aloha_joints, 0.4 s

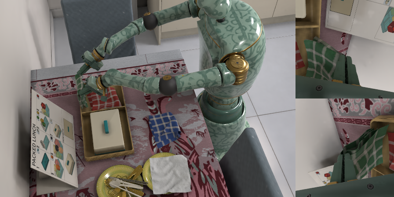R joints 82 11 -66 52 52 -48 -39, 803 -80 165, 78 24 -57, -59 1 -81, 3. L joints 99 6 -108 48 -135 38 -35, 802 54 164, 80 -16 -58, 59 0 81, 2. Torso joints 250. Base. Camera 675 1277 1629, -10 -61 -79, -98 19 -1
[1.729, 0.109, -1.881, 0.831, -2.360, 0.668, -0.605, 0.02, 1.429, 0.198, -1.145, 0.900, 0.913, -0.839, -0.681, 0.02, 0.250, 0.000, 0.000, 0.000]

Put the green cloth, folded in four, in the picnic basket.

[1.714, 0.114, -1.886, 0.847, -2.413, 0.660, -0.552, 0.00, 1.410, 0.206, -1.148, 0.917, 0.888, -0.831, -0.663, 0.00, 0.250, 0.000, 0.000, 0.000]
